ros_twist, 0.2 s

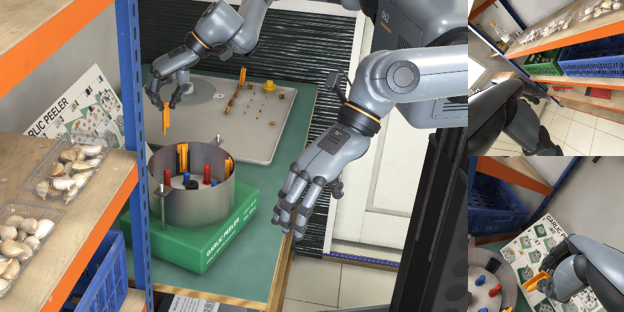R 606 -97 291, 11 1 -99, 99 8 11, 9, tips 16 35 123, 25 60 124, 6 60 125, -14 42 56. L 427 431 384, -1 0 -100, -87 -50 1, 96, tips 17 13 122, 29 -106 123, 6 -107 125, -18 -107 121. Base. Camera 690 1153 958, -16 -83 -54, -98 17 3

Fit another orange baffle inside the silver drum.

right_twist: {linear: {x: 0.093, y: 0.241, z: -0.050}, angular: {x: 0.03, y: -0.03, z: 0.06}}
right_gripper: {position: 0.000}
right_thumb: {thumb_x: 0.000, thumb_y: 0.000, thumb_z: 0.000}
right_index: {index_x: 0.000, index_y: 0.000, index_z: 0.000}
right_middle: {middle_x: 0.000, middle_y: 0.000, middle_z: 0.000}
right_ring: {ring_x: 0.000, ring_y: 0.000, ring_z: 0.000}
left_twist: {linear: {x: 0.000, y: 0.000, z: 0.000}, angular: {x: 0.00, y: 0.00, z: 0.00}}
left_gripper: {position: 0.096}
left_thumb: {thumb_x: 0.000, thumb_y: 0.000, thumb_z: 0.000}
left_index: {index_x: 0.000, index_y: 0.000, index_z: 0.000}
left_middle: {middle_x: 0.000, middle_y: 0.000, middle_z: 0.000}
left_ring: {ring_x: 0.000, ring_y: 0.000, ring_z: 0.000}
cmd_vel: {linear: {x: 0.000, y: 0.000}, angular: {z: 0.00}}
